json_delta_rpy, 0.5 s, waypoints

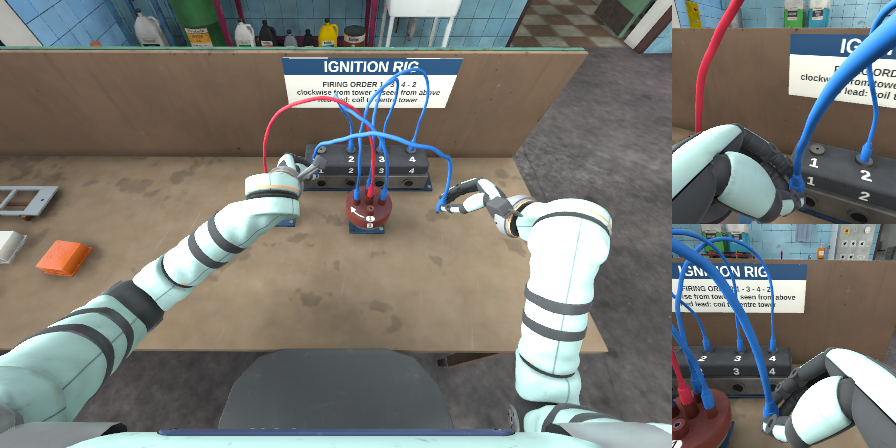R 431 -213 175, 27 64 -72, 93 -37 2, 7, tips 12 28 104, 18 48 106, 3 47 105. L 522 51 163, 46 -55 -70, -78 -63 -2, 7, tips 11 -29 105, 19 -49 106, 3 -48 106. Base. Head 0 52. Camera 115 0 586, 54 0 -84, 0 -100 0

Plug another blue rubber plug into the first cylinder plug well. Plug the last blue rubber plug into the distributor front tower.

{"right": {"position": {"x": 18.6, "y": 36.9, "z": 10.6}, "rotation": {"roll": 2.5, "pitch": 0.2, "yaw": -0.8}, "grip": 0.00, "thumb": {"thumb_x": 2.3, "thumb_y": 12.1, "thumb_z": -4.0}, "index": {"index_x": -1.0, "index_y": -8.4, "index_z": -2.9}, "middle": {"middle_x": -0.1, "middle_y": -5.6, "middle_z": -2.9}}, "left": {"position": {"x": 109.2, "y": 7.4, "z": 4.6}, "rotation": {"roll": -2.5, "pitch": -0.5, "yaw": 0.9}, "grip": 0.00, "thumb": {"thumb_x": 4.0, "thumb_y": -18.0, "thumb_z": -7.0}, "index": {"index_x": -1.5, "index_y": 11.5, "index_z": -4.7}, "middle": {"middle_x": 0.4, "middle_y": 5.8, "middle_z": -2.4}}, "base": {"forward": 0.0, "left": 0.1, "turn_left": 0.0}, "head": {"pan": -0.1, "tilt": -0.1}}
